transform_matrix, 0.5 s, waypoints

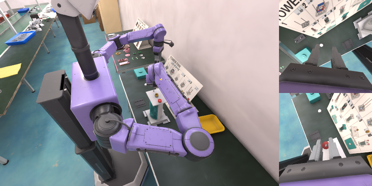R 369 51 276, 17 55 -82, 96 -29 0, 22. L 499 272 282, 0 -1 -100, -71 -71 1, 35. Base. Camera 113 -530 812, 19 70 -69, 94 -33 -7
right matrix: 0.233 0.958 0.166 0.369 0.785 -0.286 0.549 0.051 0.574 0.003 -0.819 0.276; gripper: 0.022
left matrix: 0.707 -0.708 -0.005 0.499 -0.708 -0.707 -0.008 0.272 0.002 0.009 -1.000 0.282; gripper: 0.035
base: 0.000 0.000 0.000

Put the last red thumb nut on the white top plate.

right matrix: 0.233 0.958 0.165 0.369 0.785 -0.286 0.549 0.051 0.574 0.002 -0.819 0.243; gripper: 0.000
